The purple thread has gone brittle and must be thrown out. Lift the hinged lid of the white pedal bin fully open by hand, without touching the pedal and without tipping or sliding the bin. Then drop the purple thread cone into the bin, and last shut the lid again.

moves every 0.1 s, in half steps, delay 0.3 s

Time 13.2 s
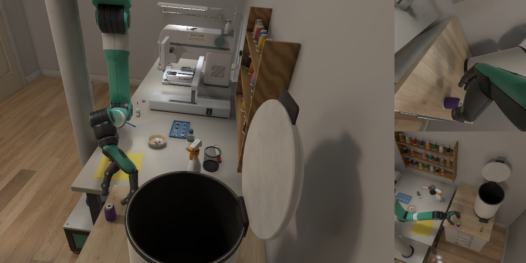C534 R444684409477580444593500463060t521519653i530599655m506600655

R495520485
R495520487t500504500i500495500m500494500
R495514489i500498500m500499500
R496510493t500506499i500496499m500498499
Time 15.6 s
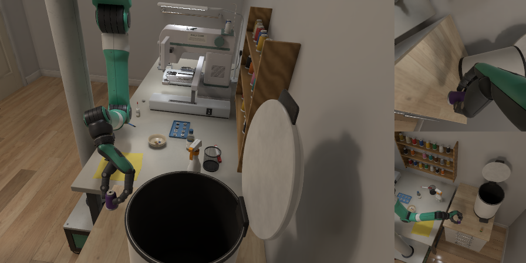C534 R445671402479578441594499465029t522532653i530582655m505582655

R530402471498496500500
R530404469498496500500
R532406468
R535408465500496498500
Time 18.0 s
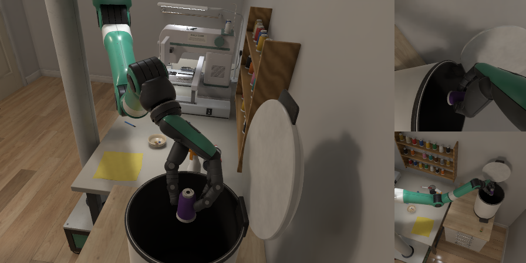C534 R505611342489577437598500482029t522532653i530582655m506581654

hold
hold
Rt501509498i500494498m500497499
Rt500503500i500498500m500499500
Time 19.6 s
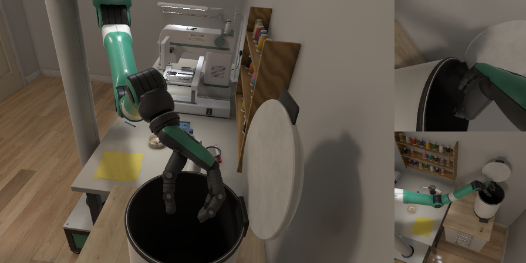C534 R504614342490577437599500484047t521524653i530591655m506592655

R501480504500498500500
R503458505
R505434505502496498500
R509420504502494498500
R511410502500492498500
R516404500499492496500t500502500i500498500m500497500
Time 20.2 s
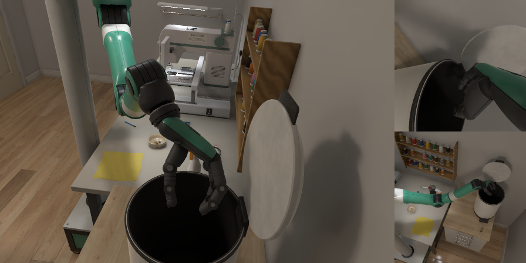C534 R505606342491577437599499486047t521524653i530591655m506592655

R518402498499494496500t500505499i500497499m500498499
R520402499499492496500t500504500i500498500m500498500
R522402499499492496500i500499500
R522402499500494498500t500505500i500497500m500498500
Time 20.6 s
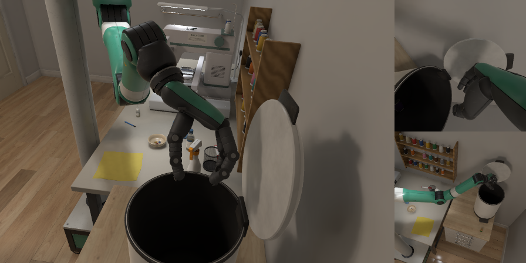C534 R508585342497577436600497491044t521526653i530590655m506590655

R527404500498492498500t500503500i500496500m500496500
R531406501497492497500i500498500m500499500
R535408500497492495500t500505499i500497500m500497500
R544410502495492495500t500504500i500496500m500496500
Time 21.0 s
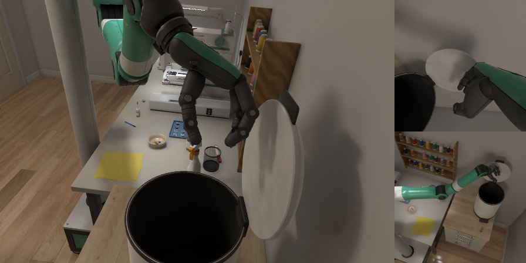C534 R514563342502576435600495497036t522531653i530587654m506588654

R554420502493492495500i500496500m500495500
R566434499491490496500i500496500m500495500
R573464498485488497500t500501500i500499500m500499500
R576492499482488500500i500499500m500498500
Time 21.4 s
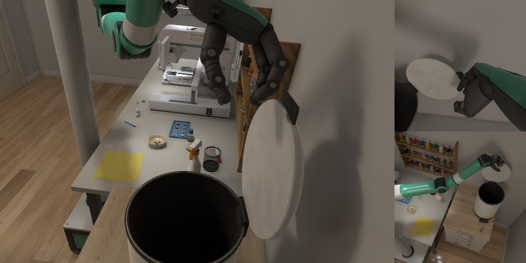C534 R524544343508574433600492503028t522535653i530583654m506583654

R557522497482488504500t500503500i500498500
R528538498487490505500t500507498i500495499m500497499
R507542496t500501500i500499500m500499500
R502534500498498500500t499498500
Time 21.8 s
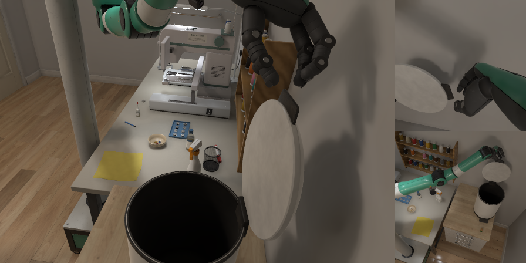C534 R539540342514566426599494513025t522536653i530581654m506581654

R500522502
R500514500
R500506500
hold
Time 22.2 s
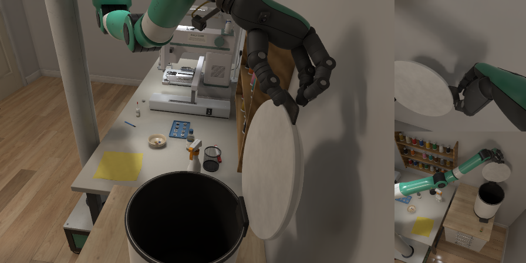C534 R540547342515564425599496516023t521537653i530579654m506580654

hold
R484498500503502493500
R463498498505502485500
R441500495510504479500
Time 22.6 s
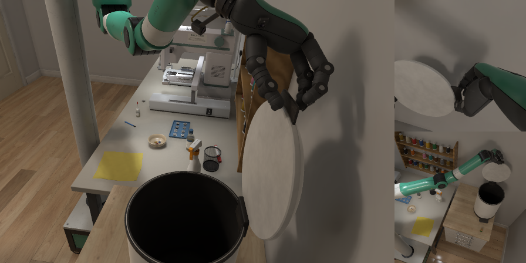C534 R540548342515564425599496516024t521536653i530580654m506580654

R429504496513508475500
R417510496514508472500
R410518494516506470500
R406524495518506469500
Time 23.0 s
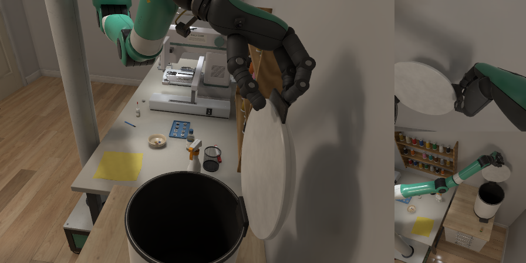C534 R529548342522566428597480511024t521536653i530580655m506580654

R405532495520506469500
R406540495518502469500m500501500
R408548494517500467500
R410558494519498467500
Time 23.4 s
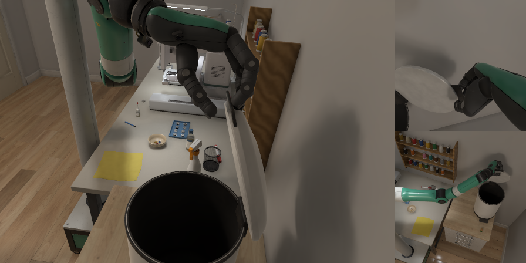C534 R509553341534569436590457502024t521536653i530580655m506580654

R415564495519496467500
R421572495517496467500m500499500
R427578494515494468500
R435586494515492468500
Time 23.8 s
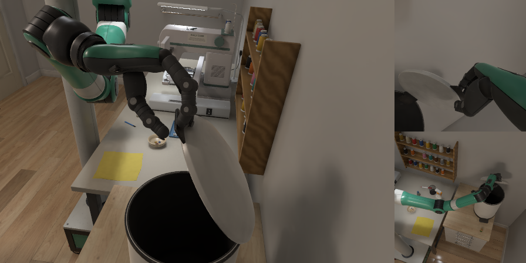C534 R491566340552566446577436496024t521536653i530580655m506581655

R441590495515490468500
R450596497513488468500
R456596496512488471500
R469588497510488473500
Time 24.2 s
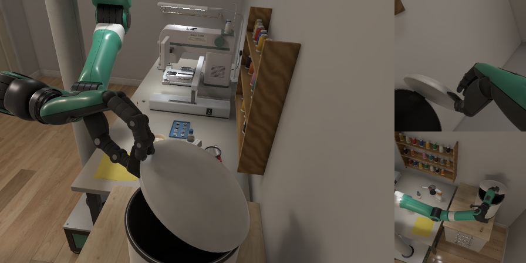C534 R477584340570557457559420492024t521536653i530580655m506580654

R477574497507490478500
R485558499505494485500t501500500
R492546500503496487500
R496536499502498491500
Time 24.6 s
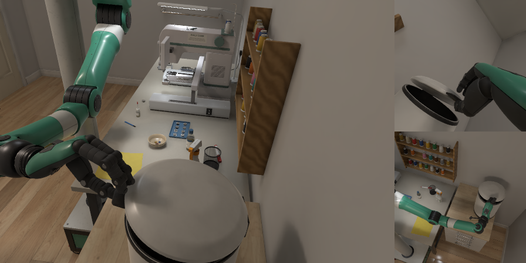C534 R469603339584543467542410490024t521535653i530580655m506580654

R498528498503500493500t501501500
R500518500
R500514500t500501500
R500508500
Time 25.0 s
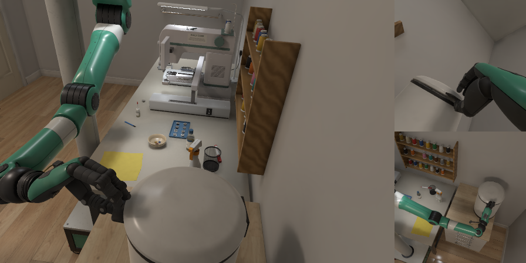C534 R468611339588536470534407489025t522535653i530580655m506580654

hold
hold
R479496507t499497500i500503500m500503500
R456490516500500502500t499491500i500509500m500509500
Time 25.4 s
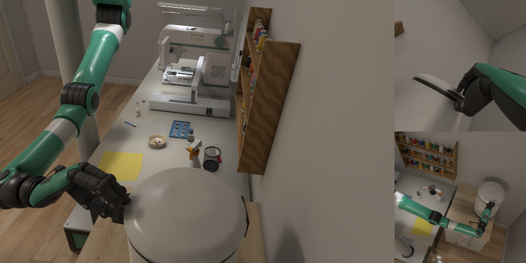C534 R468613339588536470534407488024t522536653i530580655m506580654

R441476522504500509500t500486500i500514500m500514500
R439462522506498517500t500483500i500517500m500517500
R445450519508498525500t500484500i500516500m500516500
R456444514511500530500t500489500
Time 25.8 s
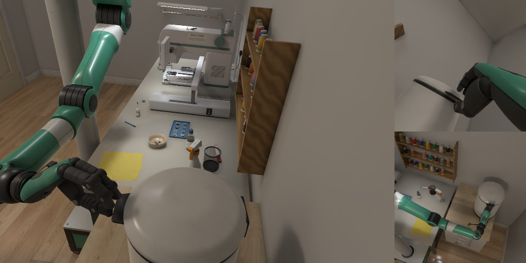C534 R460611342587539470537408487040t521528653i530588655m506588655

R466440512511500530500
R470442511510500524500
R479450507505500515500
R487462505502498508500
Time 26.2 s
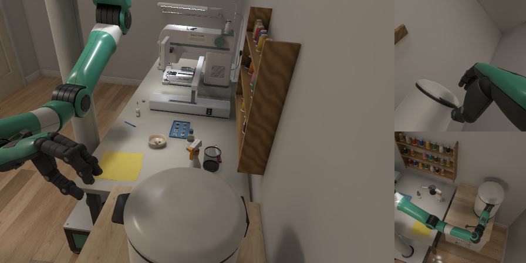C534 R449600346577559474556419481071t521513653i530603655m506603654

R491474504501498504500
R495484503
R498492500
hold
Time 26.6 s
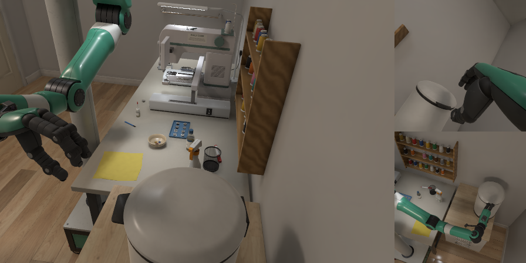C534 R445591347571566476562425479071t521512653i530604655m506604654

hold
hold
hold
hold
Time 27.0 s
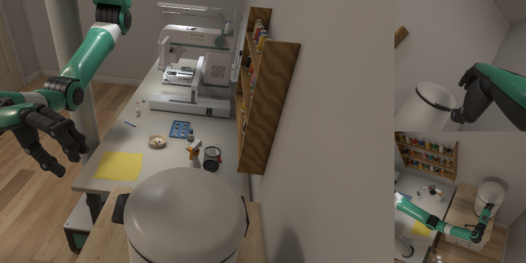C534 R445590347571566476562425479071t521512653i530604655m506604654

hold
hold
hold
hold
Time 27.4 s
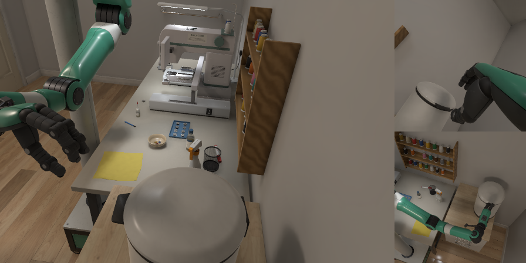C534 R445590347572566476562425479071t521512653i530604655m506604654

hold
hold
hold
hold
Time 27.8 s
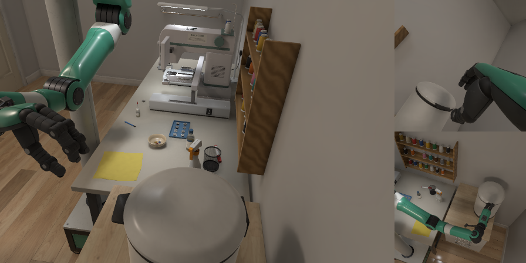C534 R445590347572566476562425479071t521512653i530604655m506604654

done
